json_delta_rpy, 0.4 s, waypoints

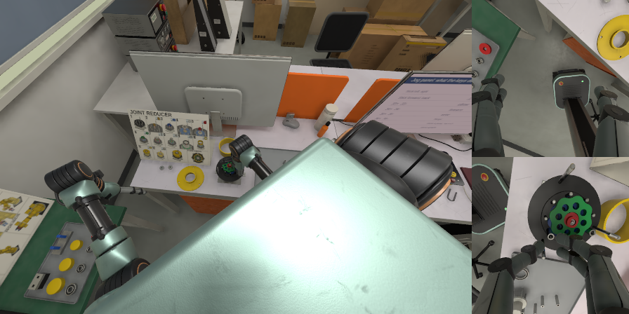R 392 -265 131, 11 -2 -99, 91 -39 11, 16, tips 0 -17 146, 12 16 146, -12 16 147. L 501 200 243, 0 0 -100, -16 -99 0, 126, tips 0 75 145, 12 -74 147, -12 -74 147. Base. Camera 106 -40 886, 39 -30 -87, -60 -80 0

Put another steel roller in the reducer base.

{"right": {"position": {"x": -20.4, "y": -58.2, "z": 25.5}, "rotation": {"roll": 0.3, "pitch": 0.5, "yaw": -5.1}, "grip": 0.14, "thumb": {"thumb_x": 0.0, "thumb_y": -0.6, "thumb_z": 0.0}, "index": {"index_x": 0.0, "index_y": 0.7, "index_z": 0.0}, "middle": {"middle_x": 0.0, "middle_y": 0.3, "middle_z": 0.0}}, "left": {"position": {"x": 0.0, "y": 0.6, "z": -0.1}}}
